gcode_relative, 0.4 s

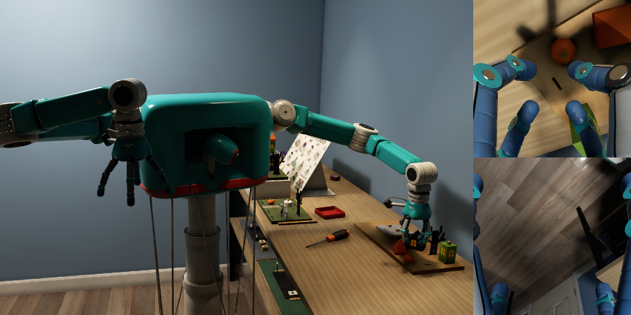R 380 -298 364, 0 1 -100, 30 96 1, 126, tips 0 -73 123, 72 0 123, 0 72 123, -72 0 123. L 411 557 100, -1 1 -100, -100 -3 1, 39, tips 0 26 123, 26 0 123, 0 -26 123, -26 0 123. Base. Camera 1304 -473 658, -88 41 -23, 42 91 0

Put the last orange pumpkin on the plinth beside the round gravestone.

T1 G91 G1 X-0.4 Y-1.1 Z-0.1
T2 G91 G1 X-4.8 Y-5.3 Z-10.7 A0.0 B0.0 C0.3 S38.6
M100 (base) 0.8 -0.2 0.3
